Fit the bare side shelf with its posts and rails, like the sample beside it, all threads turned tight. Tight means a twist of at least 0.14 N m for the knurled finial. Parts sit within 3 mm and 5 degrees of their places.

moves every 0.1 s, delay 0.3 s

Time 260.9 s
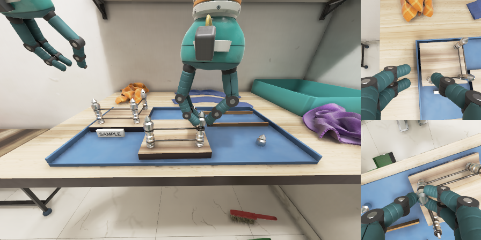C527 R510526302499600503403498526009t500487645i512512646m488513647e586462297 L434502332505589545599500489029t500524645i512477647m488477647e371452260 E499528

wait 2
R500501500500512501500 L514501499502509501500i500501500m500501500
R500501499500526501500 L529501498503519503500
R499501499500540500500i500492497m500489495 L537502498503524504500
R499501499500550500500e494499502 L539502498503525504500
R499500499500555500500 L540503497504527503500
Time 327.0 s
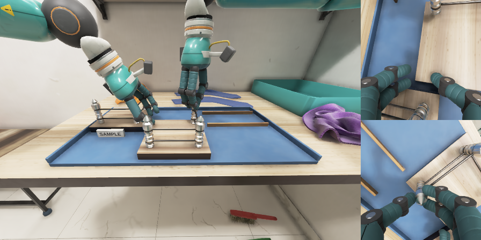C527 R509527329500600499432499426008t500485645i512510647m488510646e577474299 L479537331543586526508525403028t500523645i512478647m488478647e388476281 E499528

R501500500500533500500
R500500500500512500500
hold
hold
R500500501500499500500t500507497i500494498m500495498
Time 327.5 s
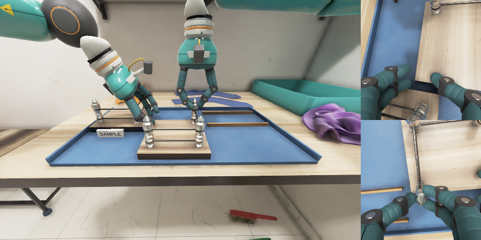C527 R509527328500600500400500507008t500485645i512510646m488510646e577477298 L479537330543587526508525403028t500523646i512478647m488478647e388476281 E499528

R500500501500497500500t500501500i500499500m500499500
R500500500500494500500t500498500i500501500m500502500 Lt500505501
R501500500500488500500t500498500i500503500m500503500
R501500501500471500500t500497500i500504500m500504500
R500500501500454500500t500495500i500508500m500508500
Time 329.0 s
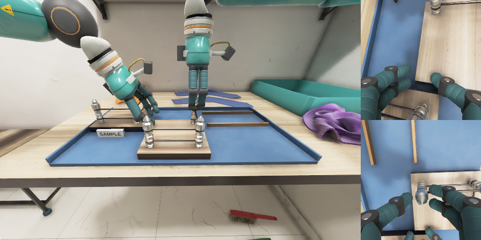C527 R509527329500600500512500401023t500479646i512520647m488519646e577473299 L479537331543587526508525403028t500523645i512478647m488478647e388476281 E499528

R500500500499446500500
R500500500500446500500
R500501500500446500500
R500500500500446500500
R500500500500446500500
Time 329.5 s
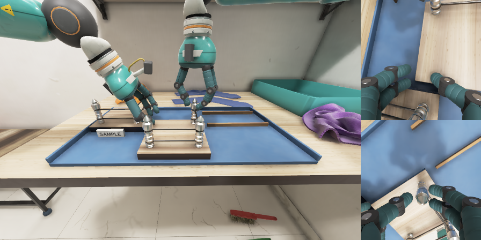C527 R509527329501600500594499467023t500479646i512520646m488519646e577471299 L479537331543587526508525403028t500523645i512478647m488478647e388476281 E499528

R500500500499446500500
R500500500499446500500
R500500500500445500500
R501500500500446500500
R501500500500446500500
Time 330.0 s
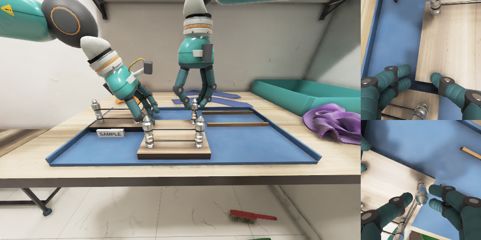C527 R509527328501600500583500556023t500479646i512520646m488519646e577470299 L479537331543587526508525403028t500523645i512478647m488478647e388476281 E499528

R500500500499445500500
R500501500499446500500
R500501501500446500500
R501500501500446500500
R501500500499445500500
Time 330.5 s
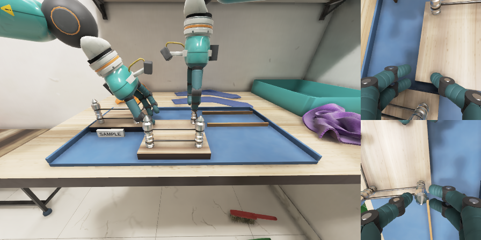C527 R509527328501600500496500600023t500479646i512520646m488519646e577469299 L479537331543587526508525403028t500523645i512478647m488478647e388476281 E499528

R500501500499449500500
R500500501500469500500
R500500501500489500500 Lt500505502
hold
hold
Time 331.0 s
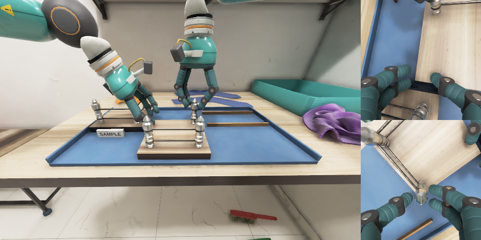C527 R509527328500600500414501552023t500479646i512520646m488519646e577468299 L479537331543587526508525403028t500523645i512478647m488478647e388476281 E499528

Rt500504500i500496500m500497500
Rt500505500i500495500m500496500
Rt500505500m500496500
Ri500495500m500496500
Rt500500499i500495500m500496500 Lt500504501
Ri500495500m500496500
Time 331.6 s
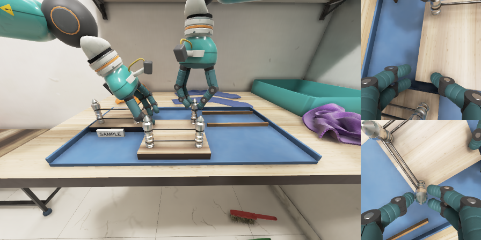C527 R509527328501600500414501550017t500482646i512516646m488517646e577468299 L479537331543587526508525403028t500523646i512478647m488478647e388476281 E499528

Ri500500499m500496501
Ri500501499m500496500
R500500500t500500501i500501500m500498500
Rt500505499i500494499m500497498
Rt500510497i500491498m500493497
Rt500507497i500493498m500495498
R500500500500503500500t500507497i500494498m500494498
R500500500500523500500t500508496i500493497m500494497
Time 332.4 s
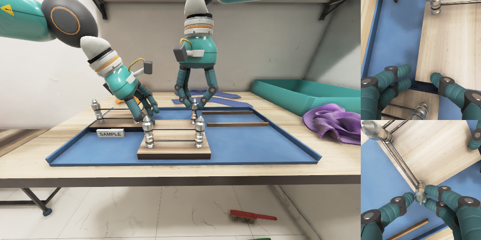C527 R509527328500600500414501551014t500482646i512513647m488512647e577468299 L479537331543587526508525403028t500523645i512478647m488478647e388476281 E499528

R500500500500544500500t500509496i500492497m500493497
R499500500500553500500t500510496i500491497m500493497
R499500500500555500500
R499500500501556500500m500493497
R499500500501555500500t500511496m500492497
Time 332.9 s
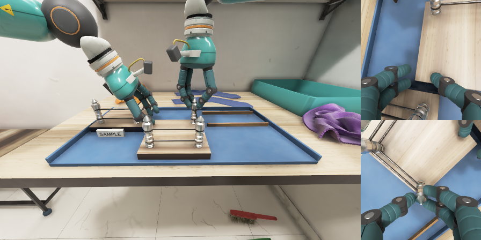C527 R509527328500600500435501576010t500484645i512511646m488510646e577468299 L479537330543587526508525403028t500523645i512478647m488478647e388476281 E499528

R499500500500555500500i500491497m500491497
R499500501500556500500t500512495i500491496
R499500501500556500500t500513495i500489496m500489496
R499500501500556500500
R499500501500556500500
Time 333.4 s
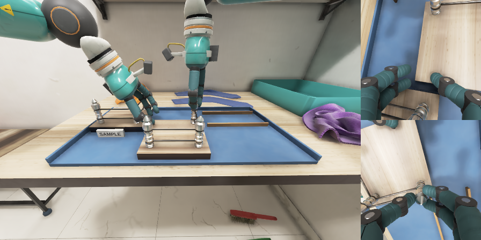C527 R509527328500600500543500590009t500485645i512511646m488510646e577470299 L479537330543587526508525403028t500523645i512478647m488478647e388476281 E499528

R499500501501555500500i500489495
R500500501501555500500e500499500
R500500501500556500500
R500500501500555500500
R500500501500555500500
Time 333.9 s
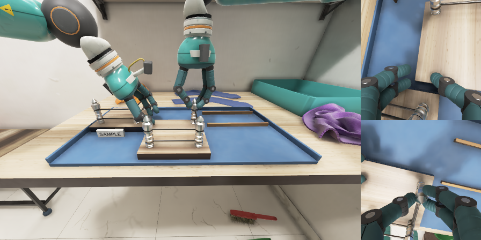C527 R509527328501600500598500519008t500485645i512511647m488510646e577471299 L479537331543587526508525403028t500523645i512478647m488478647e388476281 E499528

R500500501500556500500
R500500501501555500500
R500500501501555500500
R500500501500555500500
R500500501500555500500
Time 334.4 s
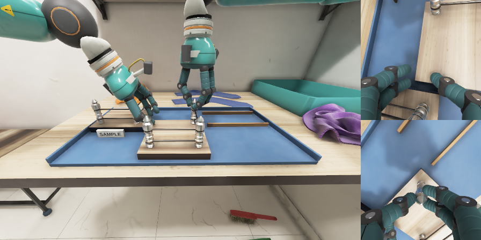C527 R509527329500600499565499424008t500485645i512510646m488510646e577472299 L479537331543587526508525403028t500523645i512478647m488478647e388476281 E499528

R500500501500556500500 Lt500505502
R501500501500556500500
R501500500500556500500
R500500500500555500500 Lt500505501
R500500500500555500500
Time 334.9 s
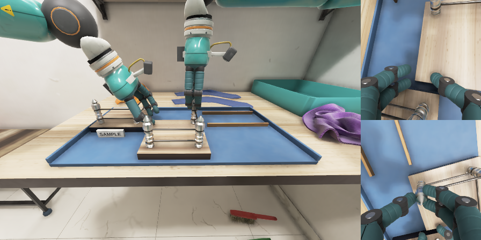C527 R509527329500600500467500406008t500485645i512511646m488510646e577474299 L479537331543587526508525403028t500523645i512478647m488478647e388476281 E499528

R500500500500555499500
R500500500500552499500e500500500
R500500500500533500500
hold
hold
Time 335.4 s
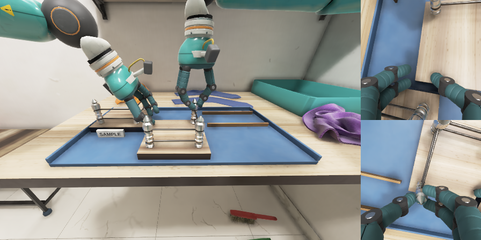C527 R509527328500600500402500481008t500485645i512510646m488510646e577476299 L479537331543587526508525403028t500523645i512478647m488478647e388476281 E499528

hold
R500500500500499500500t500507498i500494498m500495498
R500500500500498500500t500501500i500499500m500499500
R500500501500494500500t500499500i500502500m500502500
R501501501500487500500t500497500i500503500m500503500
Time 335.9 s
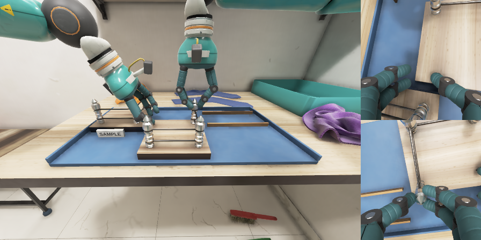C527 R509527328500600500400500510008t500485645i512510646m488510646e577476299 L479537331543587526508525403028t500523645i512478647m488478647e388476281 E499528

R500501500500469500500t500496499i500504499m500504499
R500500500500452500500t500495500i500507500m500508500
R500500501500444500500t500497500i500507500m500509500
R500500501500443500500t500500501i500504500m500506500 Lt500504502
R499500501500442500500t500501500m500502500
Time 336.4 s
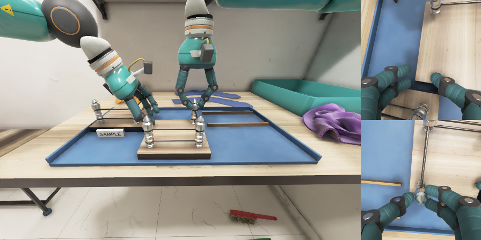C527 R509527328500600500403500474016t500481645i512514646m488513646e577475299 L479537331543587526508525403028t500523645i512478647m488478647e388476281 E499528

R499500501500442500500
R500500500500443500500
R500500500500443500500
R499500500500442500500
R499500501500442500500
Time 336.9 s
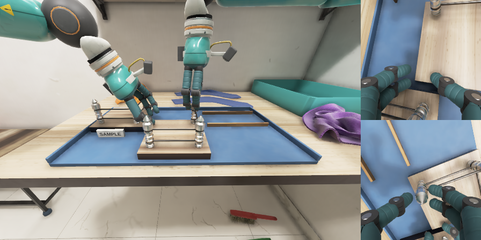C527 R509527329500600500487500401023t500480645i512519646m488520646e577473299 L479537331543587526508525403027t500523646i512478647m488478647e388476281 E499528

R500500501500442500500 Lt500505501
R500500500500442500500
R500500500500442500500
R500500500500443500500
R500501500500442500500
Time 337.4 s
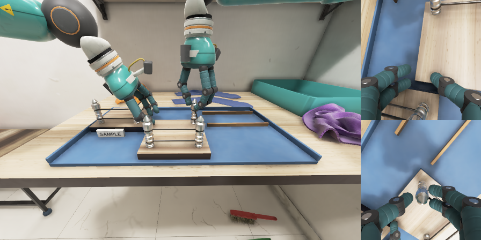C527 R509527329500600500576500435023t500480645i512519646m488520646e577471299 L479537331543587526508525403028t500523646i512478647m488478647e388476281 E499528

R500501500500441500500
R500500500500442499500 Lt500504501
R500500500500443499500
R500500500499442500500
R501500500499442500500
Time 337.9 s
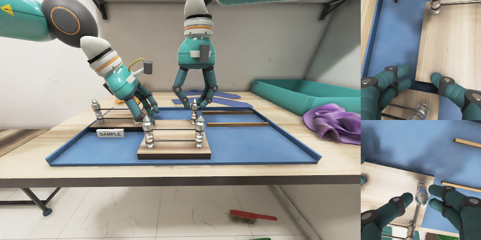C527 R509527328500600500593500537023t500480645i512519646m488520646e577470299 L479537331543587526508525403028t500523645i512478647m488478647e388476281 E499528

R501500500500443500500
R500500500500443500500
R500500500499442500500
R500501500499442500500
R500501501500442500500
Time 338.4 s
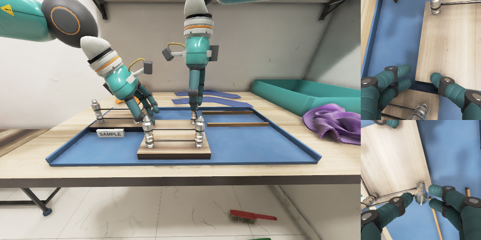C527 R509527328501600500511500599023t500480645i512519646m488520646e577469299 L479537331543587526508525403028t500523645i512478647m488478647e388476281 E499528

R500500501500446500500
R500500500500466500500
R500500500
hold
hold
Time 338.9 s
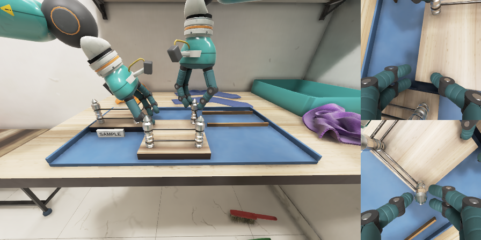C527 R509527328500600500421500561023t500480645i512519646m488520646e577468299 L479537331543587526508525403028t500523645i512478647m488478647e388476281 E499528

Rt500504500i500496500m500496500
hold
Rt500504500i500496500m500496500
Rt500499500i500496500m500496500
Rt500499500i500496500m500496500
Ri500496500m500496500
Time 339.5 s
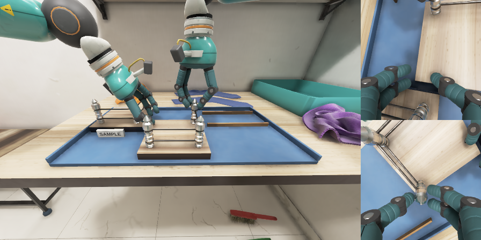C527 R509527328500600500419500558017t500482645i512516646m488517646e578468299 L479537331543587526508525403028t500523645i512478647m488478647e388476281 E499528

Ri500496500m500496500
Ri500495500m500496500
Rt500505499i500497499m500497499
Rt500514495i500491496m500491496
Rt500523489i500484492m500484492
Rt500524488i500482491m500482491
R500500500500511500500t500524488i500481491m500482491
R500500500500532500500m500482492
R500500501500547500500i500482492
R500500501500551500500
